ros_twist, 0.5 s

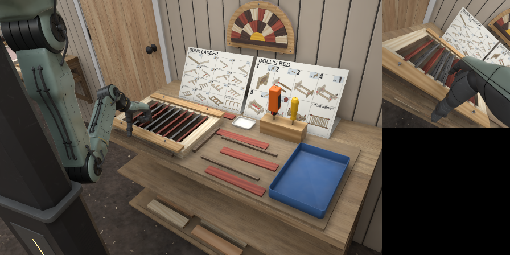R 476 91 922, 1 1 -100, 97 -25 0, 81, tips 19 -13 147, 20 124 148, 8 52 91, -13 48 80. Camera -413 -659 1642, 73 40 -56, 41 -91 -12

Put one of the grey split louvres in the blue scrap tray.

twist: {linear: {x: 0.021, y: -0.035, z: 0.001}, angular: {x: 0.08, y: -0.04, z: -0.36}}
gripper: {position: 0.059}
thumb: {thumb_x: 0.000, thumb_y: 0.030, thumb_z: 0.003}
index: {index_x: 0.001, index_y: -0.040, index_z: 0.001}
middle: {middle_x: 0.000, middle_y: 0.000, middle_z: 0.000}
ring: {ring_x: 0.000, ring_y: 0.000, ring_z: 0.000}
